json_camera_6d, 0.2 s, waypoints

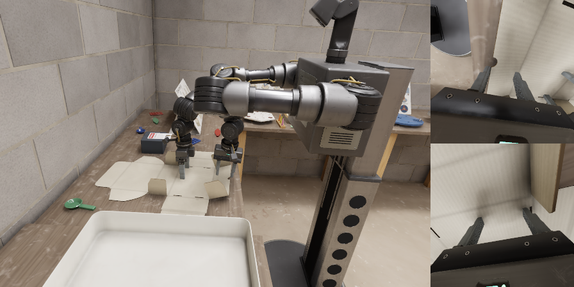R -134 120 1104, -1 91 40, 10 -40 91, 85. L 40 123 1049, -12 87 48, -99 -16 4, 50. Base. Camera 581, 5 -91 -41
{"right": {"position": [-0.134, 0.120, 1.104], "rotation": [-0.995, -0.052, 0.085, 0.099, -0.400, 0.911], "gripper": 0.085}, "left": {"position": [0.040, 0.123, 1.049], "rotation": [-0.107, 0.473, -0.875, -0.987, -0.157, 0.036], "gripper": 0.050}, "base": [0.000, 0.000, 0.000]}

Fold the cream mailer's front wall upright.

{"right": {"position": [-0.132, 0.129, 1.108], "rotation": [-0.995, -0.039, 0.087, 0.095, -0.399, 0.912], "gripper": 0.085}, "left": {"position": [0.046, 0.147, 1.059], "rotation": [-0.108, 0.494, -0.863, -0.986, -0.163, 0.031], "gripper": 0.050}, "base": [0.000, 0.000, 0.000]}
